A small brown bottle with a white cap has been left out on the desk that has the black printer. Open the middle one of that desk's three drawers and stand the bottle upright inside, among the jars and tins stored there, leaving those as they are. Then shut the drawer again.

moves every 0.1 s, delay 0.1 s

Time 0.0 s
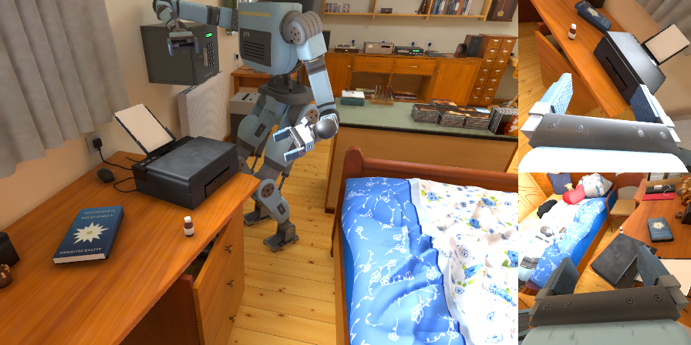C530 R428547586530533410405504470094e374510716 L524617503408531475465468588094e591625608

hold
R501499500501500501500 L498507498500501499500
R501498500503500502500 L495517495499503496493
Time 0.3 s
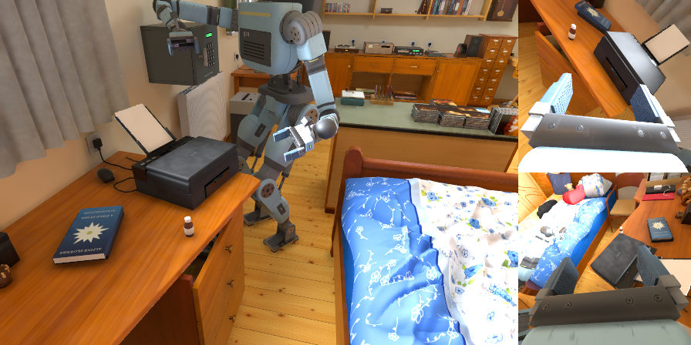C530 R428547586530533411405504470094e374509716 L523618502408532476466468588094e591625608

R503497499504500503500 L491529491497506494500
R504495498505500504500 L488540487496508492496
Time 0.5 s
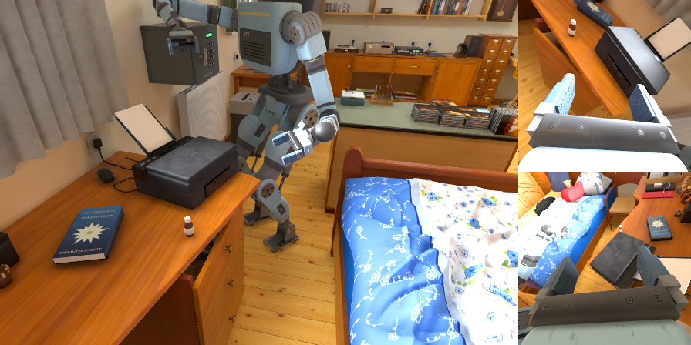C530 R428546586529536412405502470094e375503715 L521624500409535479468471590087e591625605

R505494499506500505500 L486547484496510490500
R506493499507500506500 L484548482495511489495
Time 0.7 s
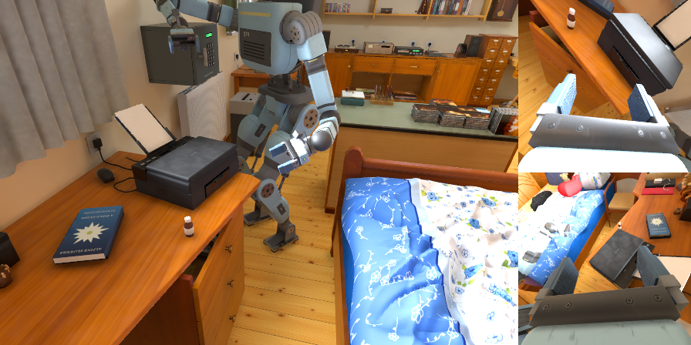C530 R429545585528541413405500470094e378495712 L518634497410541485473476593083e590625599

R509491500508500506500 L482547480495511490500
R512489500509499506500 L482546477495512490495
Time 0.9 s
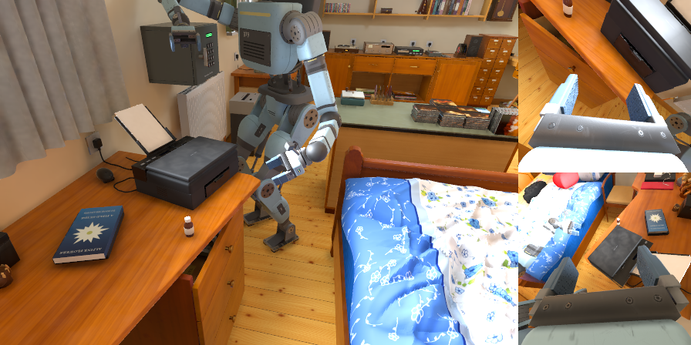C530 R431543585526548416405498470094e383483710 L514645492413548491480482596078e588625591

R515488500509499506500 L480543474494513490500
R516488500509500507500 L479540472494513491494
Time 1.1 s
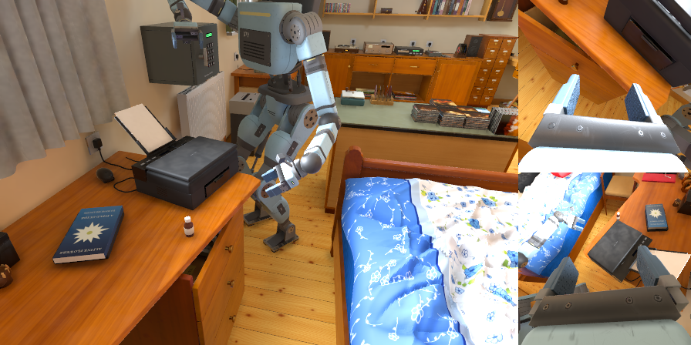C530 R434540585524554419405495469094e394467705 L510654487416554497489487599073e584624581

R516488501508500506500 L476536469494514491500
R516488501507500506500 L474531466494514492497
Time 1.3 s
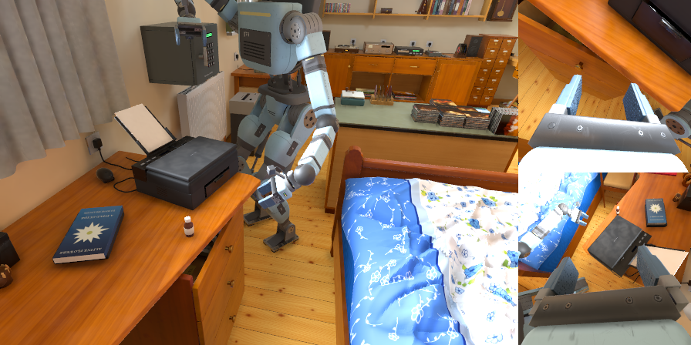C530 R438538586521560423405493468094e408453701 L504663480419559504499492600067e578621570

R515489501507500505500 L475524465494513493500
R513491501506500504500 L476518466495513495500
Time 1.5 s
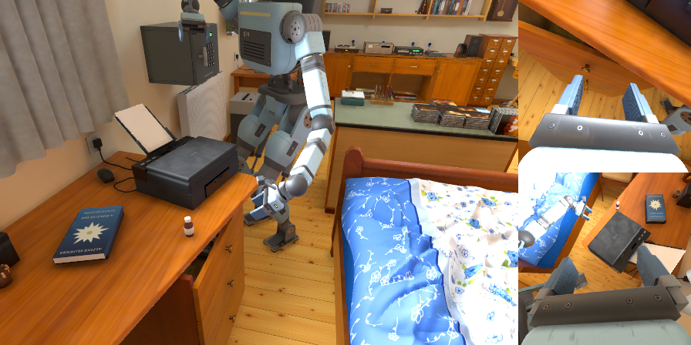C530 R441535586519565426406491468094e425442697 L499669472423563510510496599064e570618559

R512492501504500504500 L481512471496510496500
R509494501503500503500 L486507479497507497500
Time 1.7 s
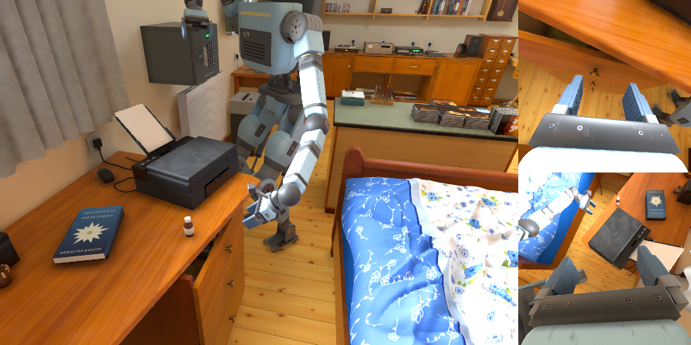C530 R444533586516568428406488468094e437436695 L494671465426565514518499598064e562613549

R505496502502500501500 L491504488499504498500
L497501495499501499497
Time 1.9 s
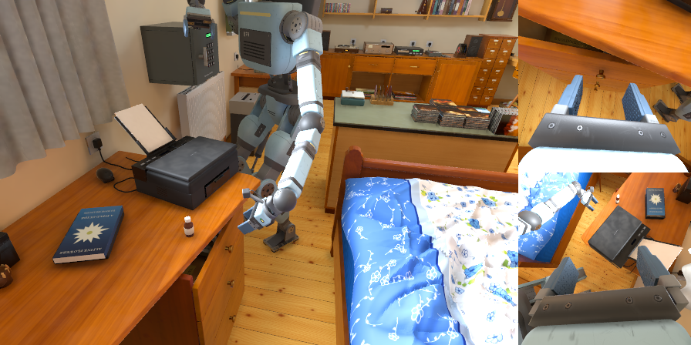C530 R445532586516569429406488468094e444434694 L492672462427566516522500598064e557609544

R501500500 L500500500499500499497
L500500501500500500497
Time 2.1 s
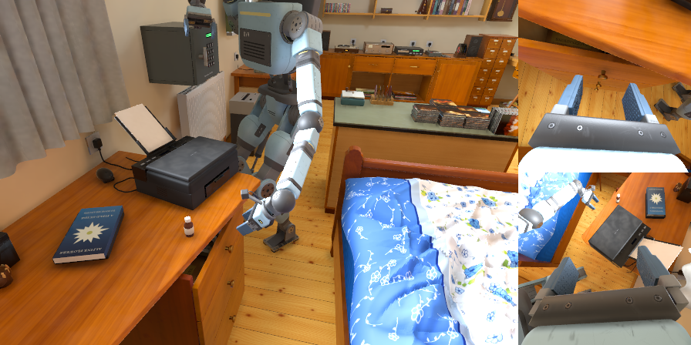C530 R445532586516569429406488468094e444434694 L492672462427567516522500598061e557610544

hold
hold
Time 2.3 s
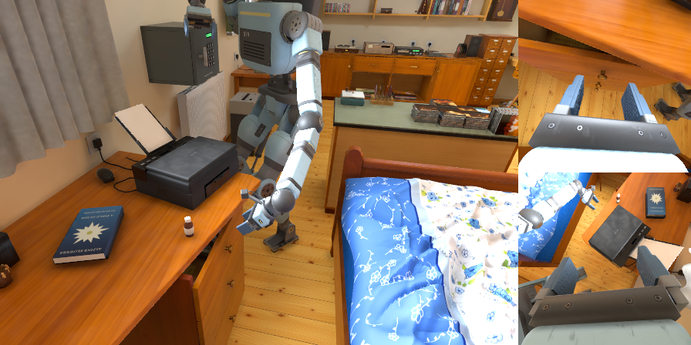C530 R445532586516569429406488467094e444434694 L492672462427567516522500598061e557609544

L500501500
R500501500 L500502500
R500504500e505503499 L500504500e500504500
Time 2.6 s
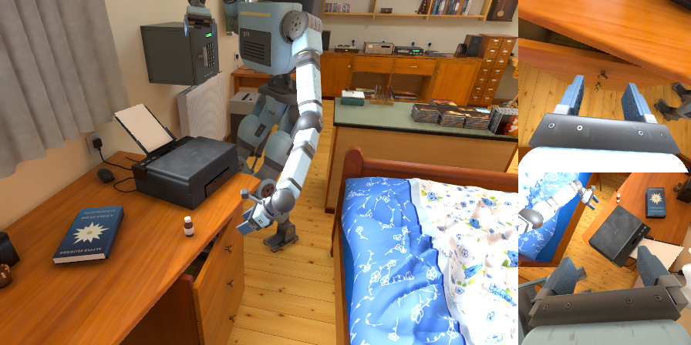C530 R445532586516569429406488467094e444434694 L492672462427567516522500598061e557609544

R500508500e506507499 L500508500e501509501
R500512500e503512500 L500512500e501513501
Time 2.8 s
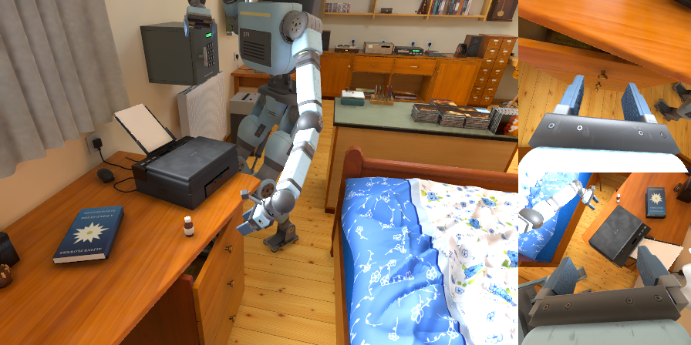C530 R445533586516569429406488468094e445436694 L492674462427567516522500598061e557611544

R500515500e501516500 L500515500e500516501
R500519500e500519500 L500519500e500519500
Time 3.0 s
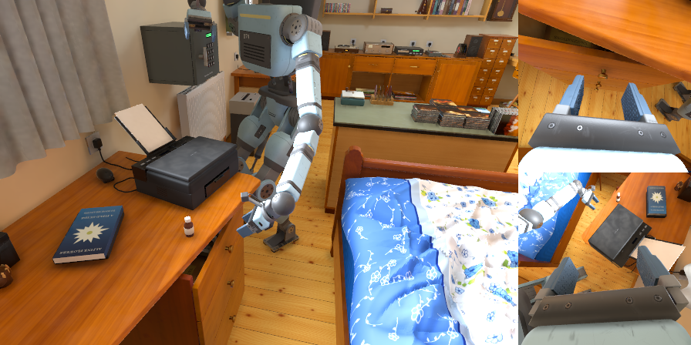C530 R445536586516569429406488468094e445439694 L492677462427567516522500598061e557615544

R500522500e497522499 L500522500e499520500
R500525500e491524499 L500525500e497519499
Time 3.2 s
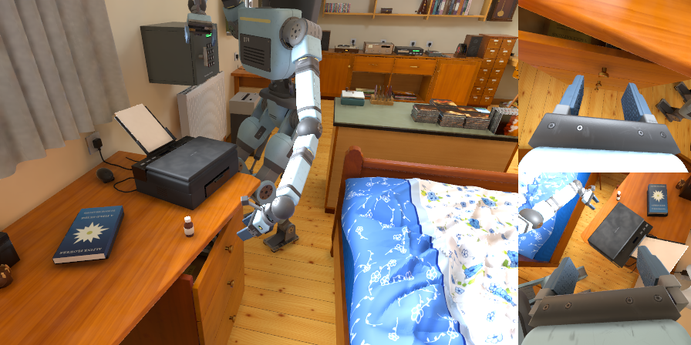C530 R445541586516569429406488467094e444444693 L492681462427567516522500598061e556619544

R500525500e491523499 L500524500e497519499
R499521500e497521500 L499521500e499519500
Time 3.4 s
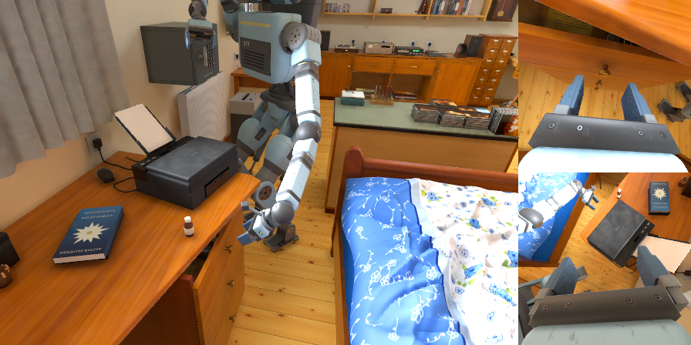C530 R445547586516569430406488467094e442449693 L492687462427567516522500598061e556623544

R500518500e501519500 L500519500e501520500
R501519500e501520500 L501519499e501520500
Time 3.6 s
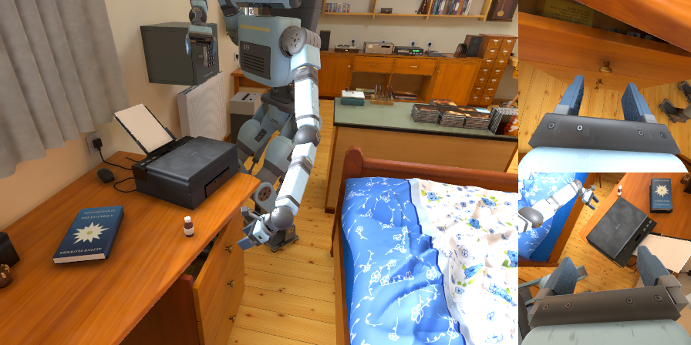C530 R445551586516569429406488467094e442453693 L492692462427567516522500598061e556628544

R500520500e501521500 L500520499e500521500
R499521500e501521500 L499521500e500521500
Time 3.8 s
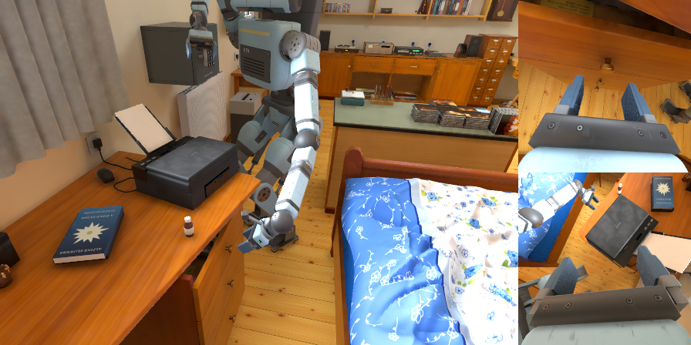C530 R446556586516569429406488467094e442458693 L492696462427567516522500598061e556632544

R500520500e502520500 L500520500e501521501
R501520500e501520500 L501520500e501521501
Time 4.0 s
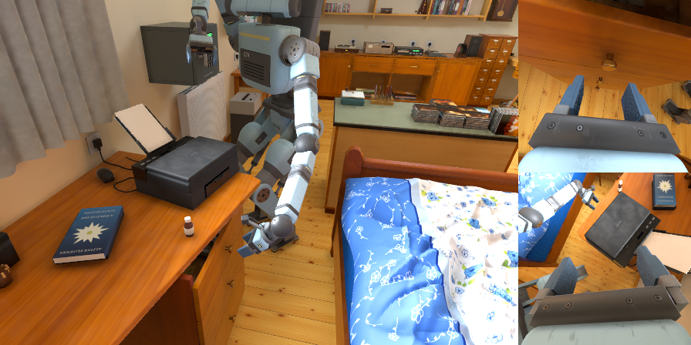C530 R445560586516569429406488467094e442463693 L492701462427567516522500598061e556637544

R500521500e499521500 L500521500e500521500
R499521500e501521500 L500521500e500521500
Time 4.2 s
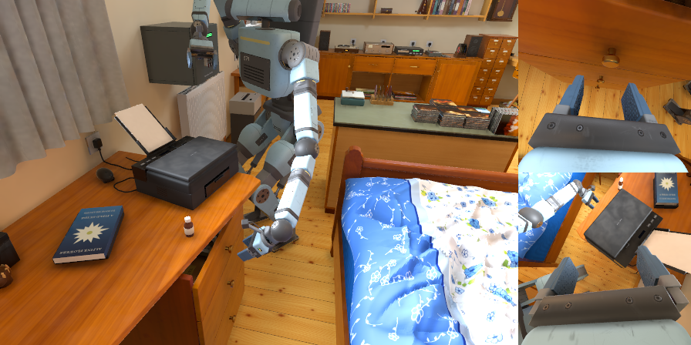C530 R445565586516569429406488467094e442467693 L492705462427567516522500598061e556642544

R500521500e500521500 L500521500e500521500
R501520500e501520500 L500520500e500521500
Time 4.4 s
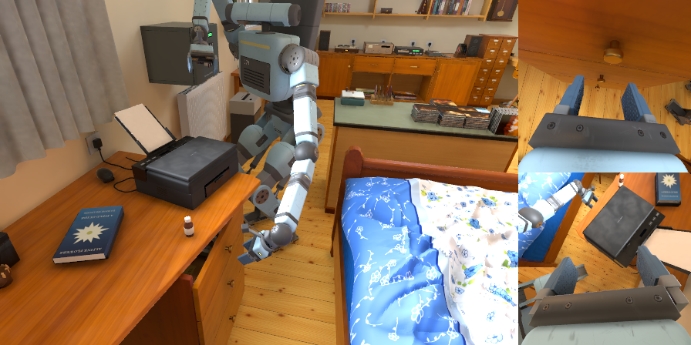C530 R445570586516569429406488467094e442472693 L492710462427567516522500598061e556646544

R500521500e500521500 L500521500e500521500
R500520500e502520500 L500520500e501521500
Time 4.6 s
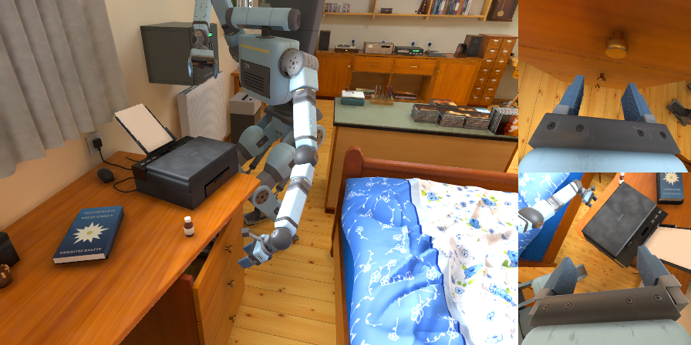C530 R445574586516569429406488467094e442477693 L492714462427567516522500598061e556651544

R500521500e500520500 L500521500e500521500
R500521500e498521500 L500521500e499520500
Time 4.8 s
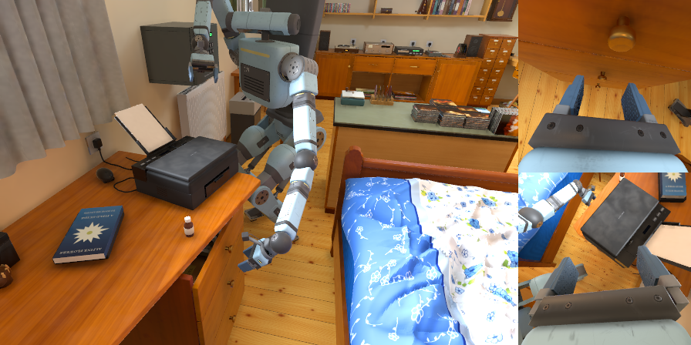C530 R445579586516569429406488467094e442481693 L492719462427567516522500598061e556655544

R500520500e500520500 L500520500e500520500
R500520500e501520500 L500520500e501520500
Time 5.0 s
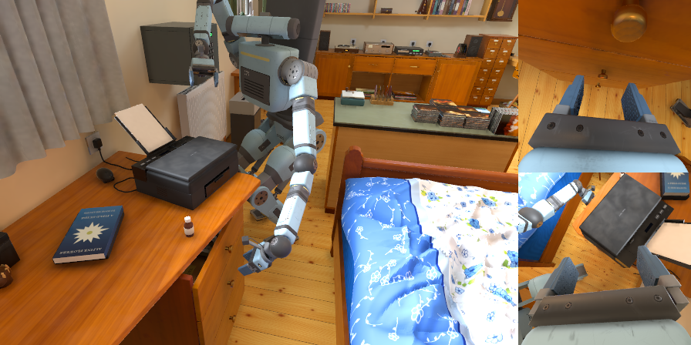C530 R445584586516569429406488467094e442486693 L492724462427567516522500598061e556660544

R500520500e501520500 L500520500e501521500
R500520500e502520500 L500520500e501521501
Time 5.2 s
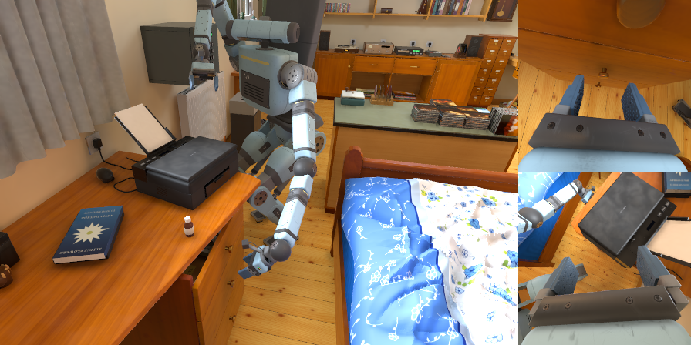C530 R445588586516569429406488467094e442490693 L492728462427567516522500598061e556665544

R500520500e501520500 L500520500e500521501
R500521500e499521500 L500521500e500521500
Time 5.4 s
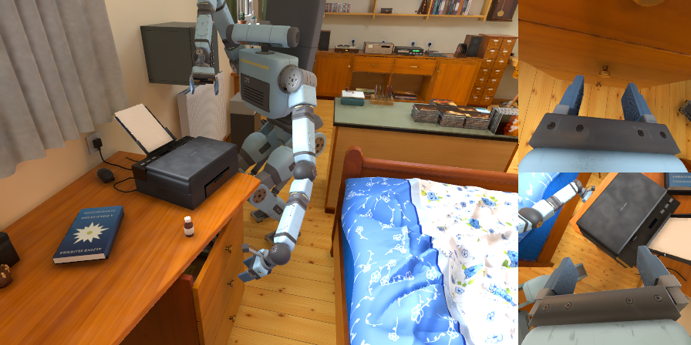C530 R445592586516569429406488467094e442495693 L492733462427567516522500598061e556669544

R500521500e499521500 L500521500e500521500
R500521500e501520500 L500521500e500521500
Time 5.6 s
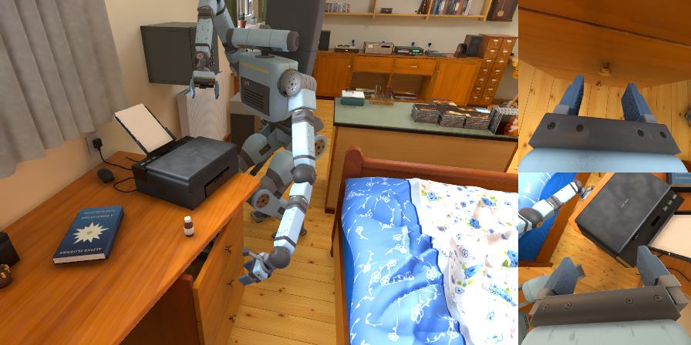C530 R445597586516569429406488467094e442500693 L492737462427567516522500598061e556674544

R500520500e501520500 L500520500e500521500
R500519500e502520500 L500519500e501521501
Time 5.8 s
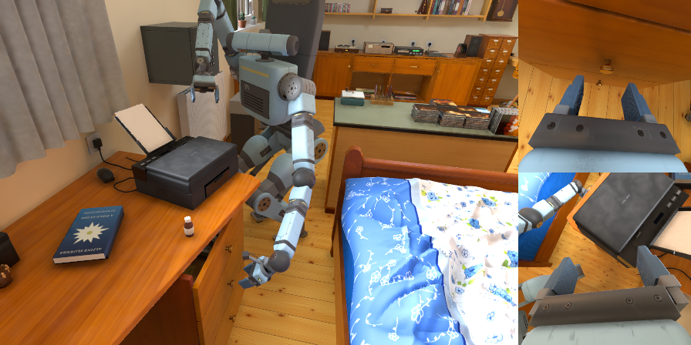C530 R445602586516569429406488467094e442504693 L492742462427567516522500598061e556678544

R500517500e506518500 L500517500e502521501
R500514500e511516500 L500514500e503521501
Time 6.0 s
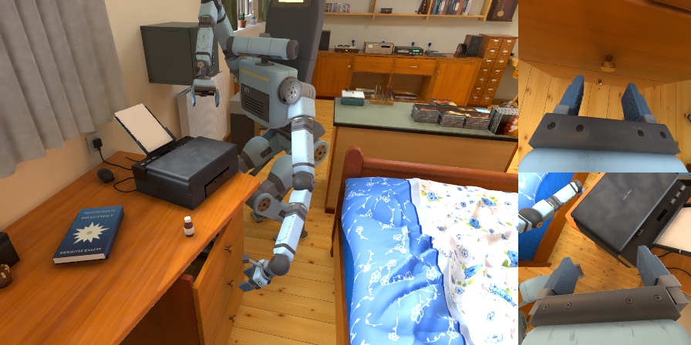C530 R445606586516569429406488467094e443508693 L492746462427567516522500598061e556683544

R500510500e507511500 L500510500e502515501
R500506500e502506500 L500506500e501507500
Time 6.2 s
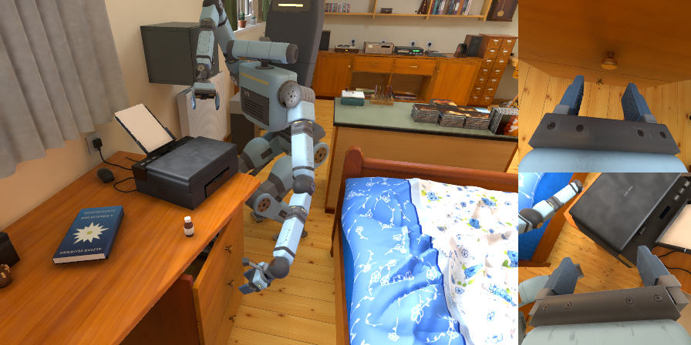C530 R445609586516569429406488468094e446511694 L492749462427567516522500598061e557687544

Re498502500
hold
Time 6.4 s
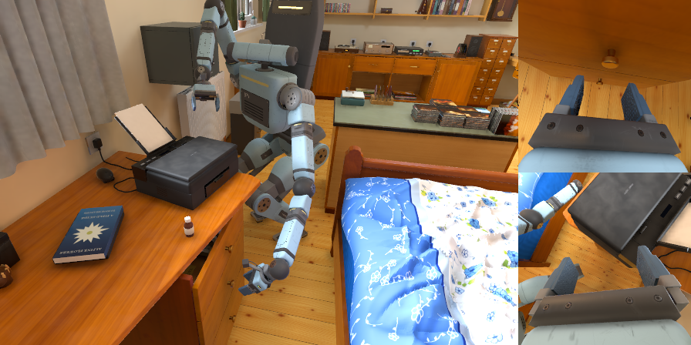C530 R445609586516569429406488468094e445511694 L492750462427567516522500598061e557687544

hold
hold
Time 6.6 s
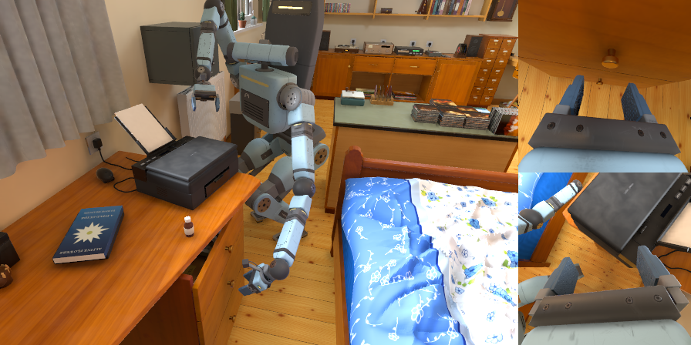C530 R445609586516569429406488468094e445511694 L492750462427567516522500598061e557687544

L492506504500500499496
L484511507500500499489
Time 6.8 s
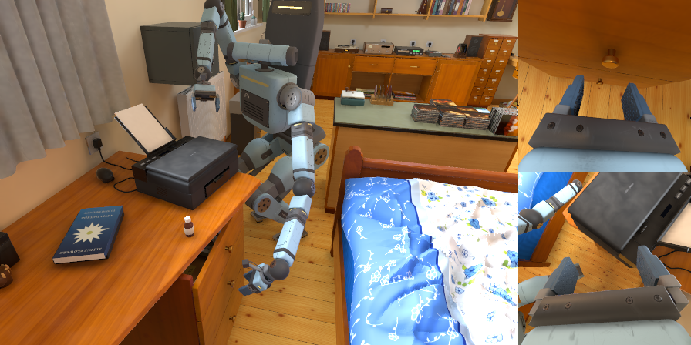C530 R445610586516569429406488468094e445511694 L492750462427567516522500598061e556687544

L478513509
L476513509500500500486
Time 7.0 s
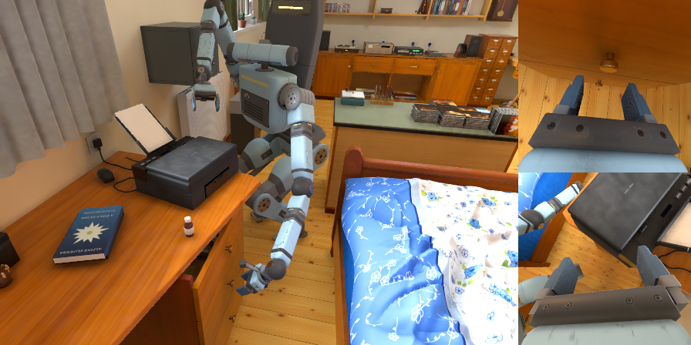C530 R445610586516569429406488467094e445511694 L488753464428567516522500598051e553688545

L479511507
L485507504
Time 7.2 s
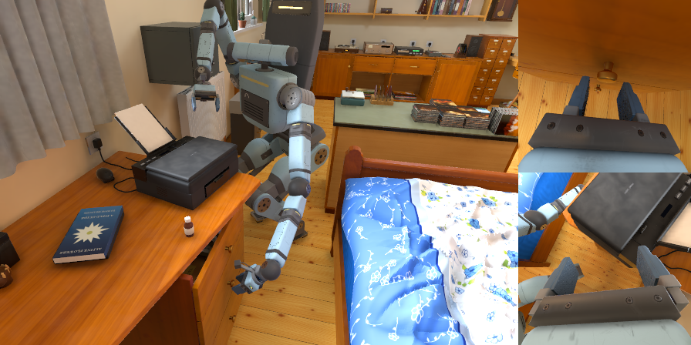C530 R445610586516569429406488467094e445511694 L482756466428567516522500598046e549688545

L492504502
hold
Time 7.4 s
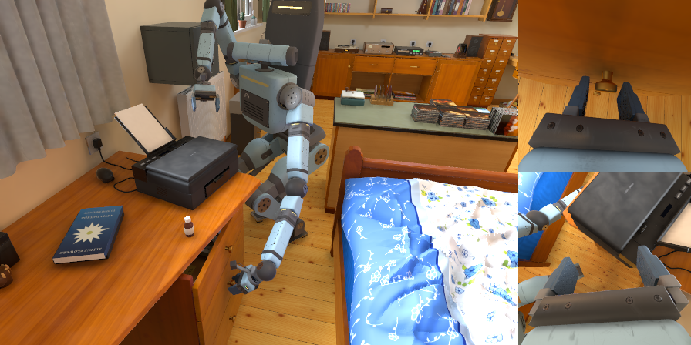C530 R445610586516569429406488467094e445511694 L479757467428567516522500598046e547687545

L500500500
L500500500500500500460
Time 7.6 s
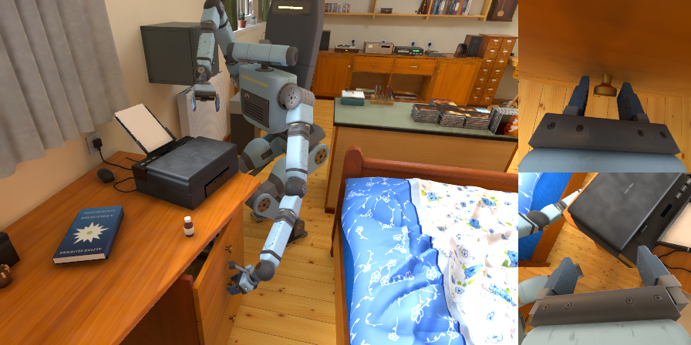C530 R445610586516569429406488468094e445511694 L479757467428567516522500598046e547687545

L500500500500500500460
L500500500500500500460
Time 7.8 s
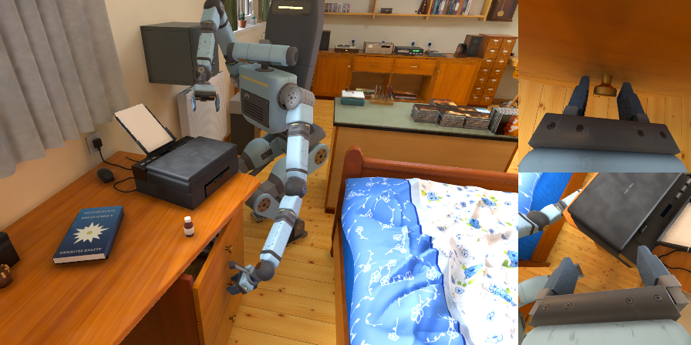C530 R445610586516569429406488467094e445511694 L479757467428567516522500598034e547687545

L500500501500500500470
hold
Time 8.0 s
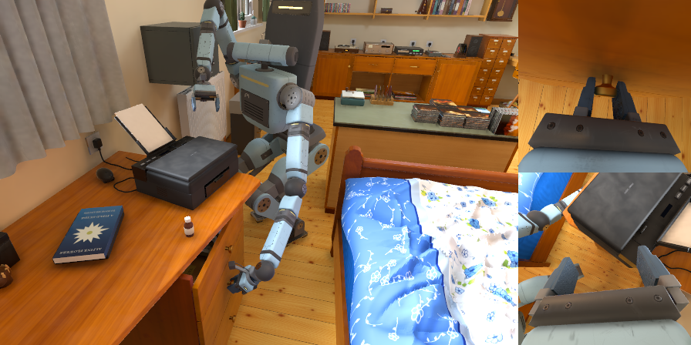C530 R445610586516569429406488467094e445511694 L479757466428567516522500598030e547687545

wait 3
L509500499
L518500497
L531500494
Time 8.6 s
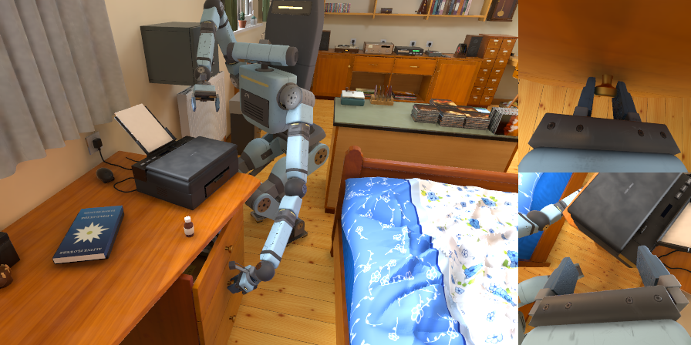C530 R445610586516569429406488467094e445511694 L481757466428567516522500598030e548687545

L540500492
L546500490
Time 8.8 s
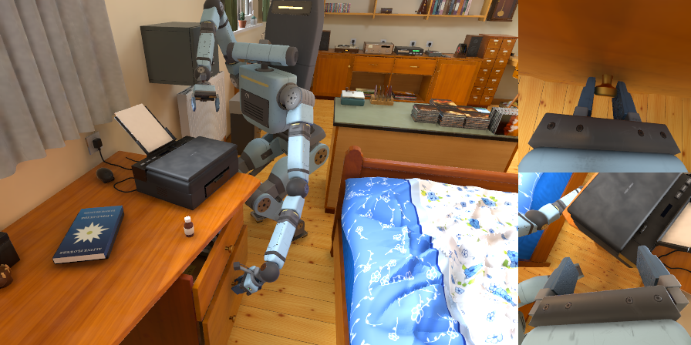C530 R445610586516569429406488467094e445511694 L487757465427567516522500598030e551687544

L548500490
L549500489
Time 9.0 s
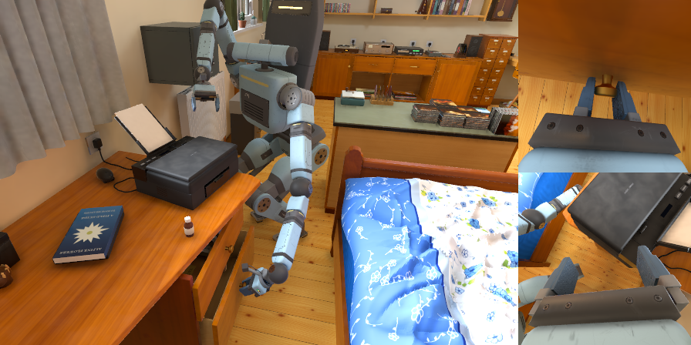C530 R445610586516569429406488467094e445511694 L496757463427567516522500598030e556687544

L549500489
L549499489
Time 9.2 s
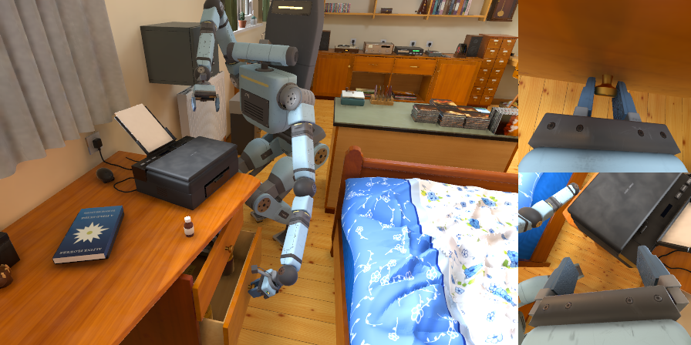C530 R445610586516569429406488467094e445511694 L505757461427567516522500598030e559685542

L549499489
L548499490
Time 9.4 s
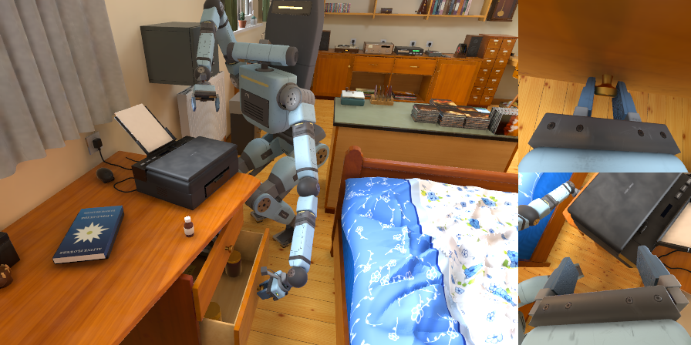C530 R445610586516569429406488467094e445511694 L513757459427567516522500598030e563684541

L547499490
L543499491
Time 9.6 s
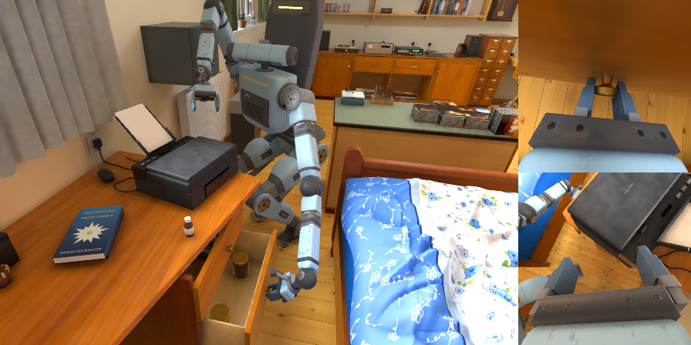C530 R445610586516569429406488467094e445511694 L522757457427567516522500598030e565681539

L538499492
L531499493
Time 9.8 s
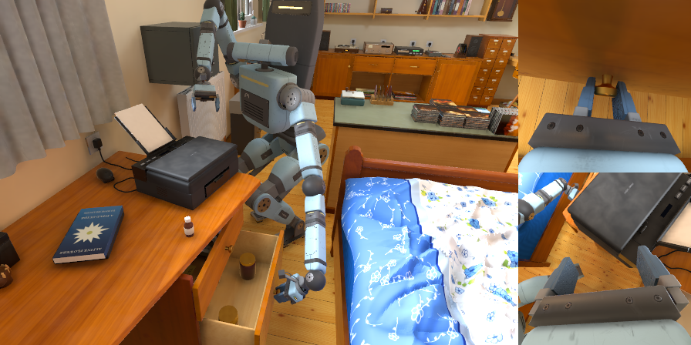C530 R445610586516569429406488467094e445511694 L529757456427567516522500598030e567679536

L524499495
L516499497
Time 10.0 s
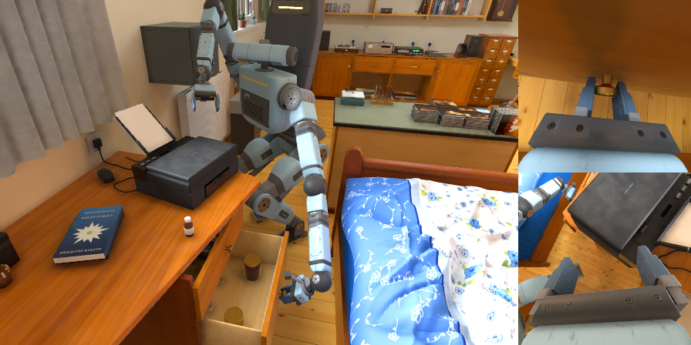C530 R445610586516569429406488467094e445511694 L532757455427567516522500598030e567677535

hold
hold
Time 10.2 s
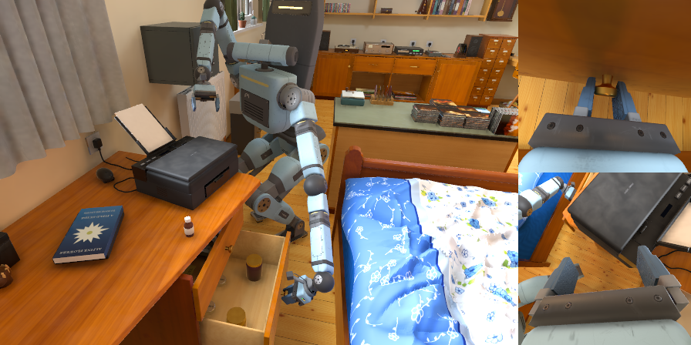C530 R445610586516569429406488467094e445511694 L533757455427567516522500598030e567677534

L508499499501500499528
hold
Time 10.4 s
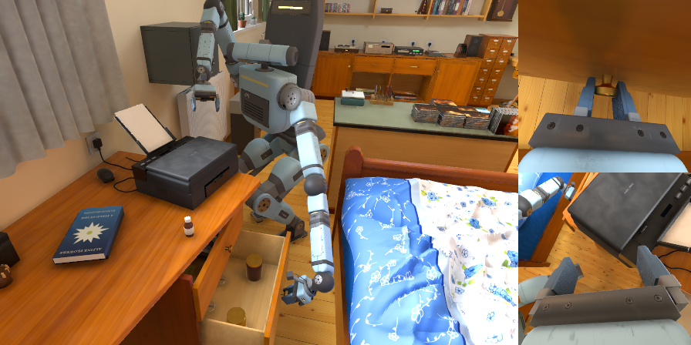C530 R445610586516569429406488467094e445511694 L533757455427567516522500598030e567677534

hold
hold
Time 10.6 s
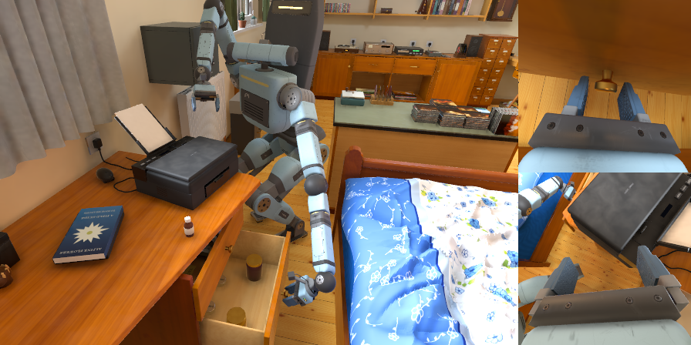C530 R445610586516569429406488467094e445511694 L535757454428567516522500598058e568676534

L500499500
L503490498
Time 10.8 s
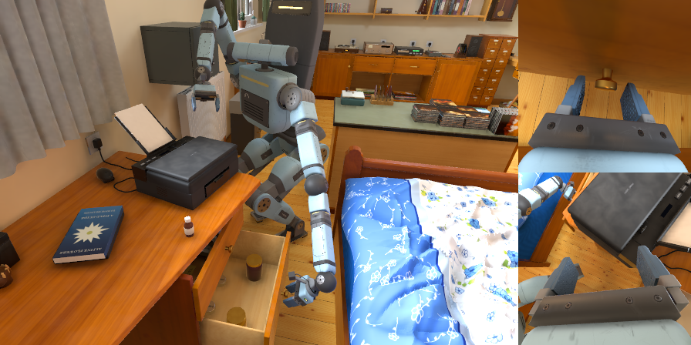C530 R445610586516569429406488467094e445511694 L535757454428567517522499598058e568676534

L506479496500500500503
L504467489499501498500
